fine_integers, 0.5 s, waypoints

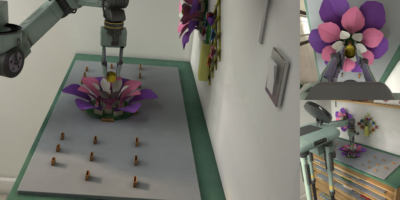R 591 5 156, 0 0 -100, 99 12 0, 31. Base. Camera 668 -1512 695, 4 92 -39, 100 -1 8
59082,503,15603,-20871,-23475,18,3111,0,0,0

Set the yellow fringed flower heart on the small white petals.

58969,499,13598,-20908,-23446,-17,2530,2,5,1
